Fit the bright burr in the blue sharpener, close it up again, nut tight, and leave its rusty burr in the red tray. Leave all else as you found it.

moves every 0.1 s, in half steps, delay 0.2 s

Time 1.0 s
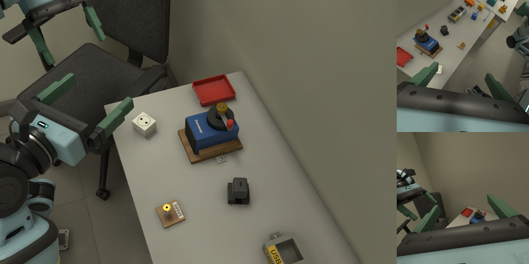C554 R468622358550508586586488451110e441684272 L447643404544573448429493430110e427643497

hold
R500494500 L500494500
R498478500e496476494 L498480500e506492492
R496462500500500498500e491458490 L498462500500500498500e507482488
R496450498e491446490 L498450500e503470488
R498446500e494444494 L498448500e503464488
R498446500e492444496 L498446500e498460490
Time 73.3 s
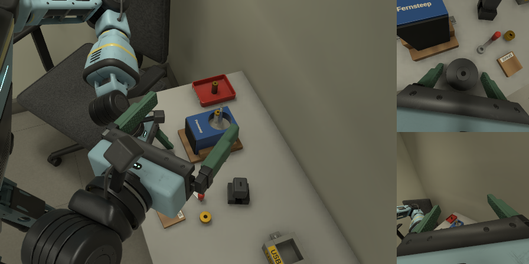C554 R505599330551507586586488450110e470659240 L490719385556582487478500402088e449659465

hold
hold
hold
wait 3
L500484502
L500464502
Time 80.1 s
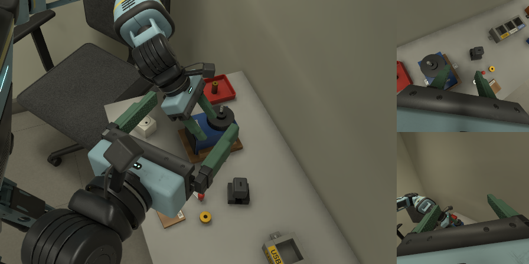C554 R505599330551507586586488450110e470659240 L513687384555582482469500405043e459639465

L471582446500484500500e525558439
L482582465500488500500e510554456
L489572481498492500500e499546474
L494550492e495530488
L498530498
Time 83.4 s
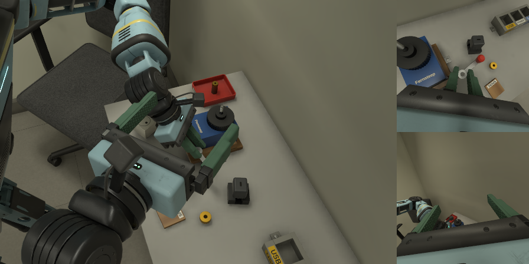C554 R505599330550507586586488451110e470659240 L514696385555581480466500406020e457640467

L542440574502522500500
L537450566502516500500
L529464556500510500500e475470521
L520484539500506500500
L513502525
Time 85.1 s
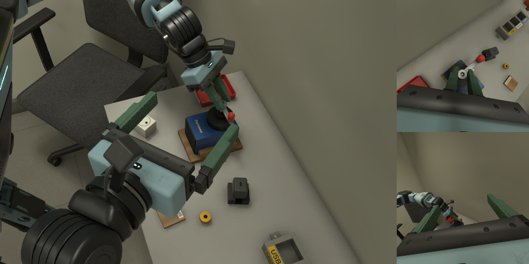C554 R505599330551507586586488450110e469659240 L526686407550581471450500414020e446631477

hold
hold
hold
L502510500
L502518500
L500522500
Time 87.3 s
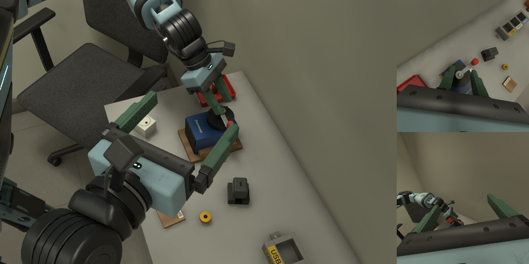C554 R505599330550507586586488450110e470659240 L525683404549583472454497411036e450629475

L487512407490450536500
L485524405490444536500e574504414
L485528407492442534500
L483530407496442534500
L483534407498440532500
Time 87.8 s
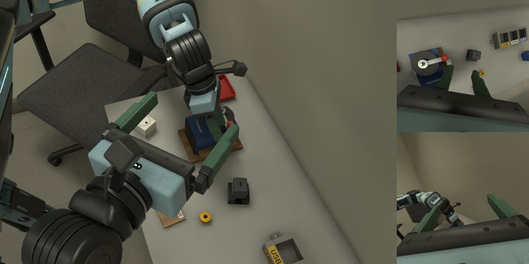C554 R505599330551507586586488450110e470659240 L522684379532593482501480402042e470630453

L484542411501440530500
L484554419503438530500
L487562431505442526500
L489570445507450520500
L492570464507462514500
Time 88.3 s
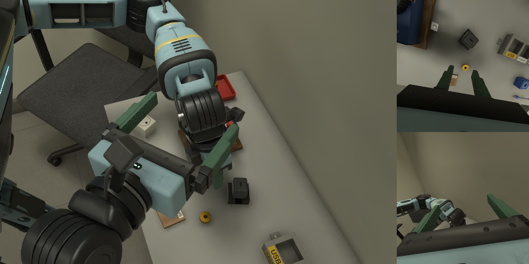C554 R505599330551508586586488450110e470659240 L518696356509599494558490419042e480638425

L495564478504476508500
L498550490502488504500
L500534496
L500518498
hold
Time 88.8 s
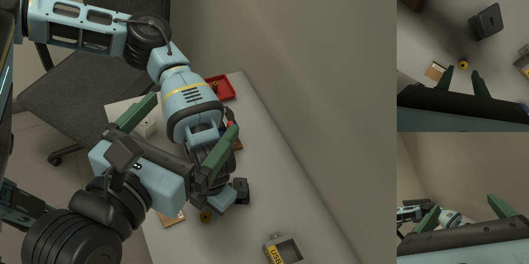C554 R505599330551507586586488450110e470659240 L516713348500600500578500437042e480646413

hold
hold
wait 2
L500510502
L500522502
L500530500
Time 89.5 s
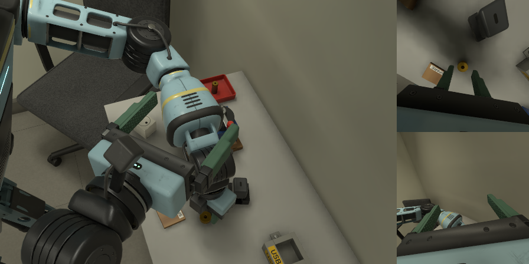C554 R505599330550507586586488450110e470659240 L516714348500600500577500437042e480647413

L500530498
L500526500
L500516500
hold
L500502500
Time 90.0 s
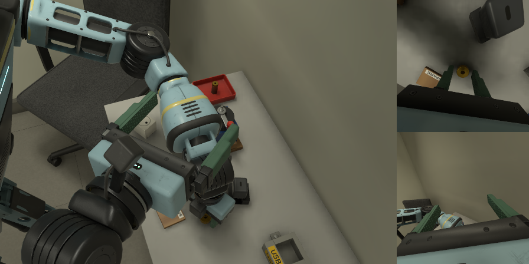C554 R505599330551507586586488450110e470659240 L516722348500600500577500437042e478650412

L500500500500500500470
hold
hold
hold
hold
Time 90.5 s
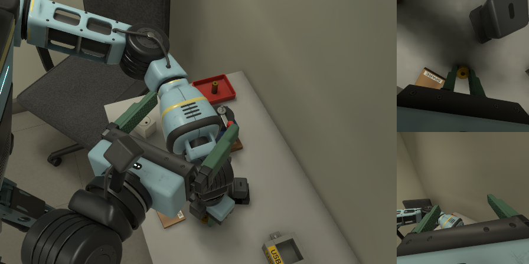C554 R505599330550507586586488450110e470659240 L516722348500600500577500437026e478650412

hold
L500486500
L500466504500498500500
L503442518500490500500e509464526
L506426536500480500500
L509422559500464500500
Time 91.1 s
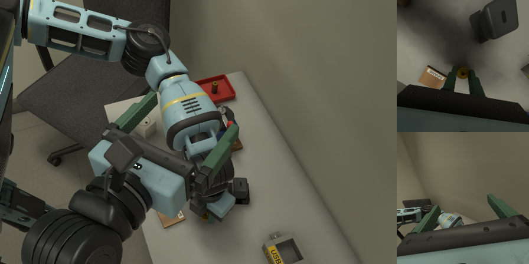C554 R505599330550507586586488450110e470659240 L517715350500600500579500439026e480646415

L508430573500450502500
L510436581500444502500
L512442583500442500500
L514446587500442500500
L514446587500440502500
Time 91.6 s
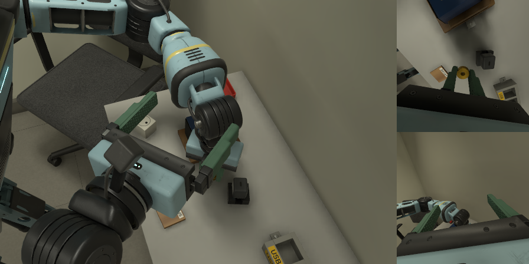C554 R505599330550507586586488451110e470659240 L519696369501600500598499481026e478637433

L514446589500440502500
L512446587500442500500
L512452585500446500500
L512460583500450500500
L512474575500464500500
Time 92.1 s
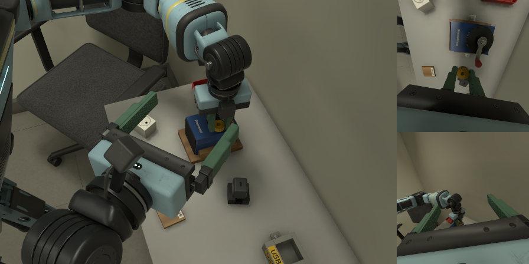C554 R505599330550507586586488451110e470659240 L522681393500600499594500535026e472631450

L509492563500478500500
L506518540502488502500
L505534522502494500500e492506510
L502534508
L500522502
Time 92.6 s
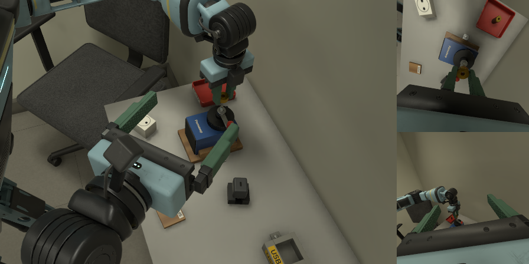C554 R505599330551507586586488450110e470659240 L524682408500600500584500554026e467631457

L500512500
L500504500
hold
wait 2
L500506498
L500512498
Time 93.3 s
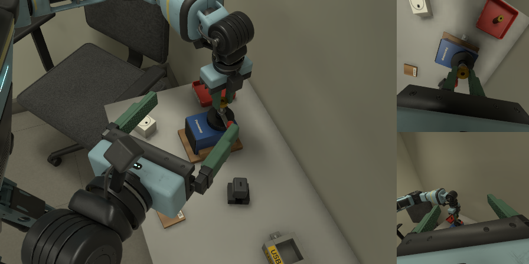C554 R505599330550507586586488450110e470659240 L524685408500600500584500554026e467632458

L500514498
L500510498
L500506500
L500502500
hold
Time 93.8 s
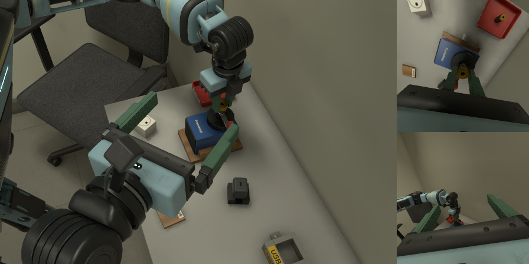C554 R505599330551507586586488450110e470659240 L524688408500600500584500554026e467633457

hold
L500504500
L500510500500504500500
L500508500500526500500
L500502498500554500500
L500502500500586500500
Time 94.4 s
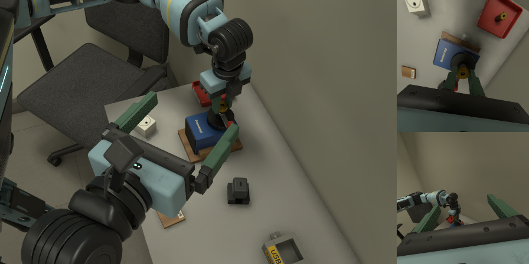C554 R505599330550507586586488450110e470659240 L524689408500600500588500547026e467634457

L500502500500608500500
L500502500500616500500
L500502500502616500500
L500502500502616500500
L500502500502618500500
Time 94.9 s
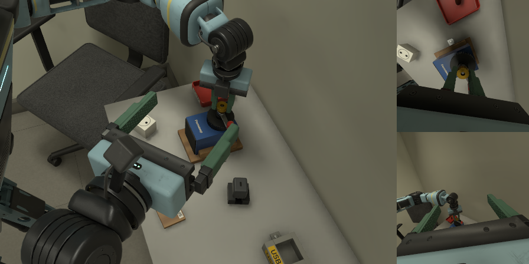C554 R505599330550507586586488450110e470659240 L524689408500600500589500454026e467633457

L500502500500618500500e502488500
L500502500502618500500
L500502500502618500500
L500502498500618500500
L500502498500618500500
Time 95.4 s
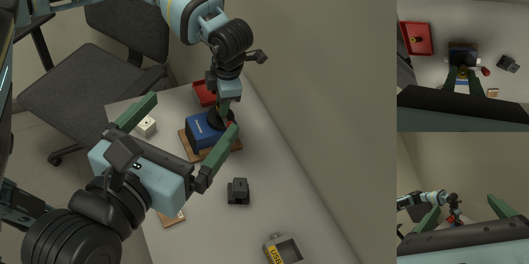C554 R505599330550507586586488450110e470659240 L524689408500600500498500400026e467631457

L500502498502618500500
L500502498502618498500
L500502498500618498500
L500502498500618500500
L500502498500618500500e500492500
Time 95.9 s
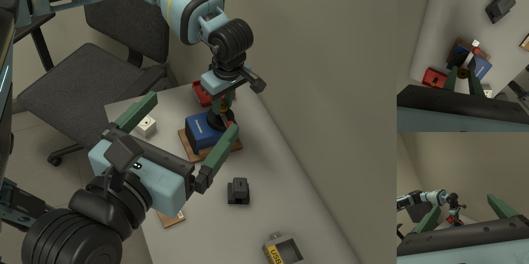C554 R505599330550507586586488450110e470659240 L524689408500600500409500458026e467631457

L500502498500618500500
L500502498502618500500
L500502498500616498500
L500502498500616500500
L500502498502618500500
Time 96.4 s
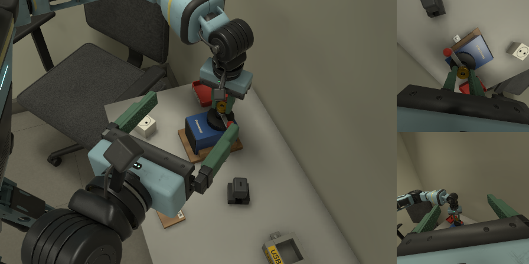C554 R505599330550507586586488450110e469659240 L524690408500600500422500562026e467629457

L500502498500618500500
L500502500500618500500
L500502500502614500500e500492500
L500502500502596500500
L500502500500572500500
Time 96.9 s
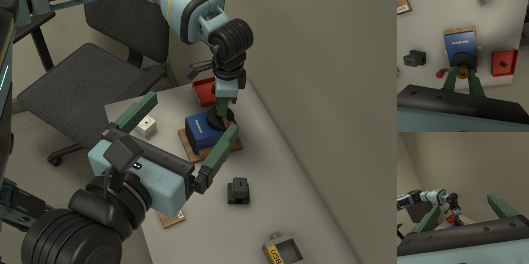C554 R505599330551507586586488450110e469659240 L524690408500600500520500598026e467628457

L500500500500540500500
hold
hold
L500502500500504500510
hold
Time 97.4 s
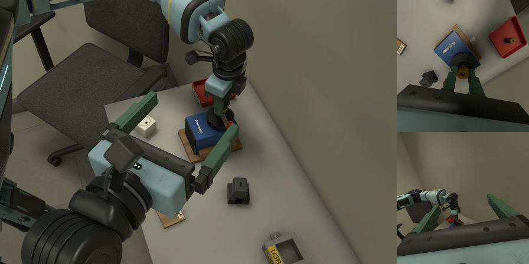C554 R505599330551507586586488450110e469659240 L524690408500600499552501586026e467628457

L500500500500478500500
L500498500500446500500
L500500500500416500500
L500500500500398500500
L500500500500390500500
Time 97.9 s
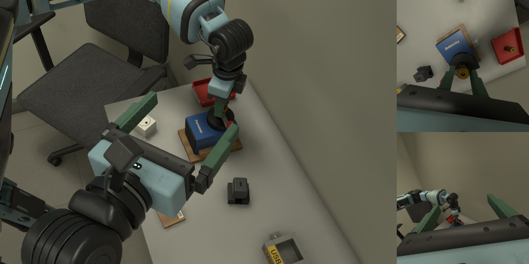C554 R505599330551507586586488450110e469659240 L524690408500600500519500598036e467629457

L500500500500388500500e500498500
L500500500500386500500
L500500500500386500500
L500500500498388500500
L500500500498388500500
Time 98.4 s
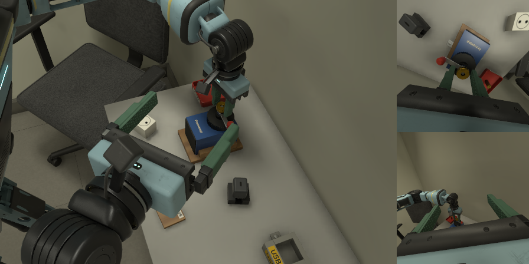C554 R505599330550507586586488450110e469659240 L524690408500600500424500564036e467629457

L500500500500386500500e500498500
L500502500500388500500
L500500500500388500500
L500500500498386500500
L500500500498388500500
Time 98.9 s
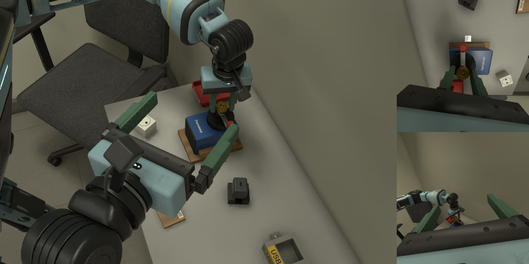C554 R505599330550507586586488450110e469659240 L524690408500600500407500464036e467630457

L500500500500388500500
L500500500500388500500e502498500
L500500500500386500500
L500500500500386500500
L500498500500388500500
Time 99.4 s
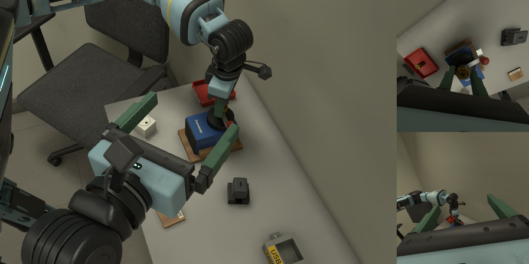C554 R505600330550507586586488450110e470659240 L524690408500600500486500401036e467631457

L500500500500388500500
L500500500498388500500
L500502498498388500500
L500500500500388500500e500500500
L500500500500390500500
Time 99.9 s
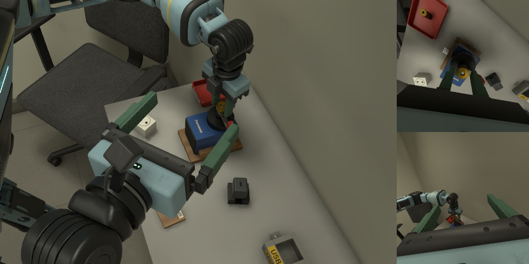C554 R505599330550507586586488450110e470659240 L524690407500600500580500440036e467633457

L500500500500404500500
L498502500500426500476
L500500500500454500500
L500500500498480500500
L500500500500516500500
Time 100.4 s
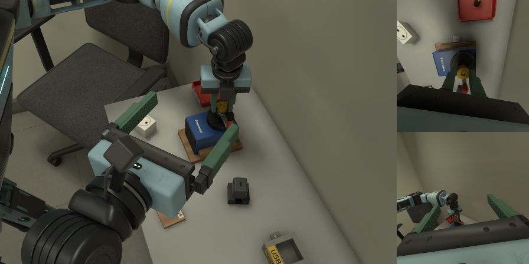C554 R505599330550507586586488450110e470659240 L524690407500600500599500513026e467634457

L500500500500550500500
L500500500500582500500
L500500500502602500500
L500500500502610500500e502488500
L500500500500612500500
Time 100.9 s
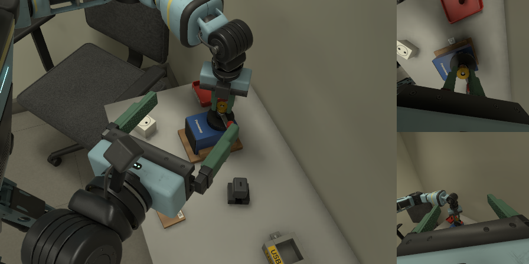C554 R505599330550507586586488450110e470659240 L524690407500600500592500461026e467633457

L500500500500612500500
L500500500502612500500
L500500500502612500500
L500500500502614500500
L502500500500614500500
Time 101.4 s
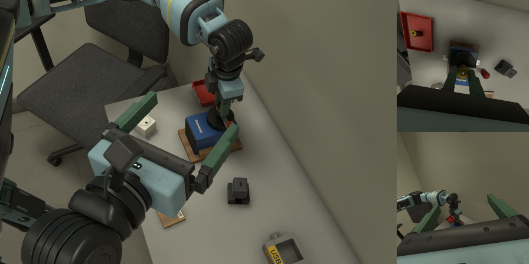C554 R505599330550507586586488450110e470659240 L524690408500600500511500401026e467632457

L502500498500614500500
L500500498502612498500e502490498
L500500498502612498500
L500500498500612500500
L500500498500612500500
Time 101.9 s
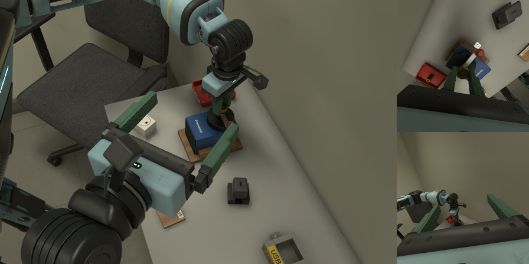C554 R505599330550507586586488451110e470659240 L524690408500600500418500443026e467630457

L500500498502614500500
L500500498502614500500
L500500498500612500500
L500500498500612500500
L498500498500612500500e500490500
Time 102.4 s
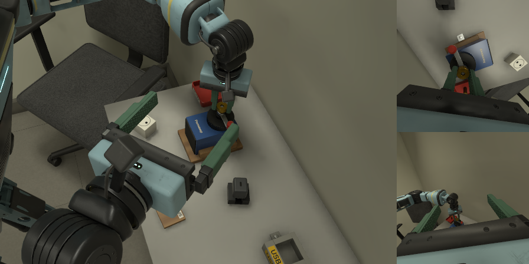C554 R505599330550507586586488450110e470659240 L524690408500600500410500544026e467630457

L498500498500614500500
L498500498500614500500
L498500498500614500500
L498500498500610500500
L498500500500596500500
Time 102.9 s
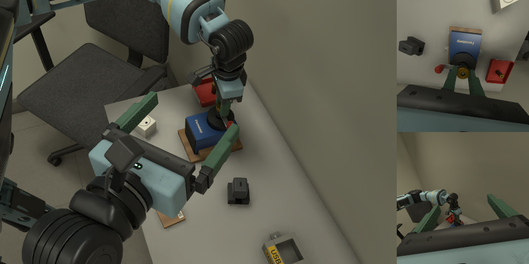C554 R505600330551508586586488450110e469659240 L525690408500600500496500600026e467629457

L498500500502576500500
L498500500502546500500
L498500500500518500500
hold
hold
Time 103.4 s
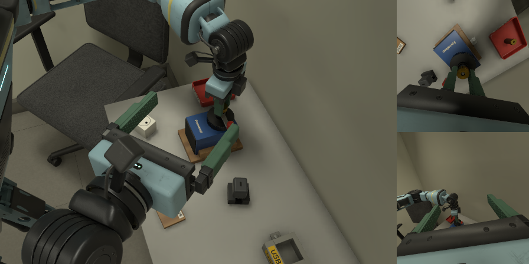C554 R505599330551507586586488450110e469659240 L525690408500600500551500586026e467629457

L498500500500502500510
hold
L498500500500478500500
L500500500500446500500
L500500500500418500500
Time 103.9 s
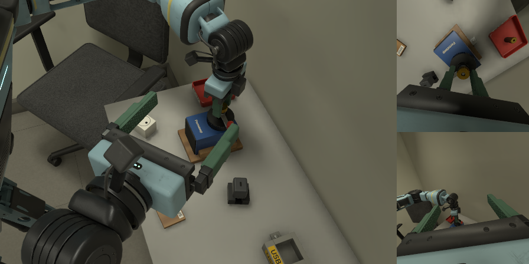C554 R505599330550507586586488450110e469659240 L524690407500600500547500588036e467629457

L500500500500398500500e500496500
L500500502500388500500
L502498500500386500500
L500500500498388500500
L500500500498388500500
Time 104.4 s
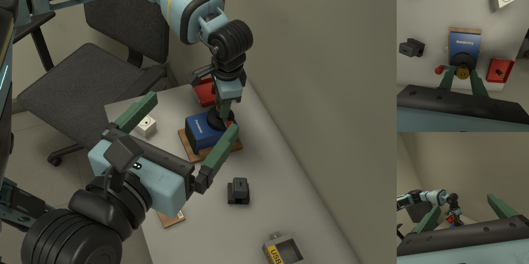C554 R505599330550507586586488450110e469659240 L524690407500600500457500590036e467629457

L500500502500386500500
L500500500500386500500e502498500
L500500498498388500500
L500500500498388500500
L500500502500388500500
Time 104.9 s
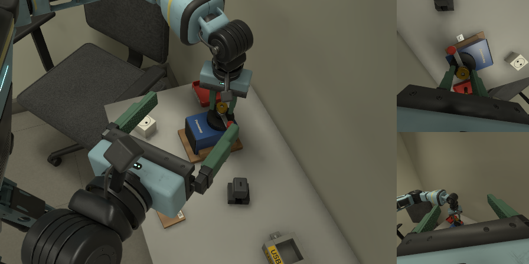C554 R505600330550508586586488450110e470659240 L524690407500600500400500506036e467630457

L500500500500388500500
L500500498500388500500
L500500500498388500500e500500500
L500500500498386500500
L500500500500386500500
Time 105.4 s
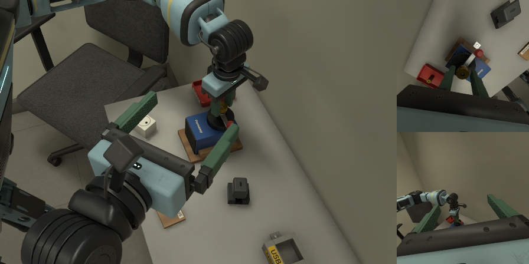C554 R505599330550507586586488450110e470659240 L524690407500600500446500416036e467631457

L498502500500388500500
L500500500500388500500
L500500500500388500500
L500500500498388500500e500500500
L500500500498388500500
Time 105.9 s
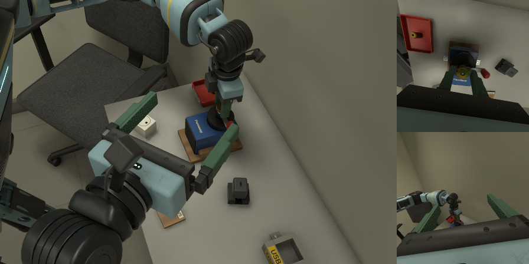C554 R505599330550507586586488450110e470659240 L524690408500600500548500412036e467633457

L500500500500386500500
L500502500500390502500
L500500500498406500500
L500500500500426500476
L500500500500454500500
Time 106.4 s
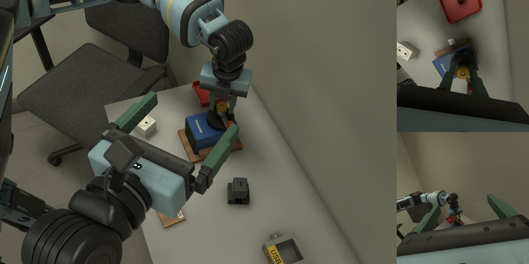C554 R505599330550507586586488450110e470659240 L524690407500600500600500494036e467634457

L500500500500480500500
L500500500500516500500
L500500500500550500500e500490502
L500500500500582500500
L500500500500602500500
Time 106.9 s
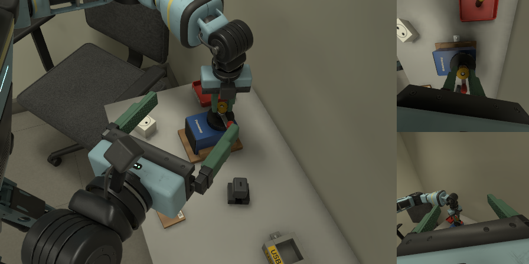C554 R505599330550507586586488450110e470659240 L524690408500600500600500498027e467633457

L500500500500610500500
L500500500502612500500
L500500500502614498500
L500500500500614500500
L500500500500612500500
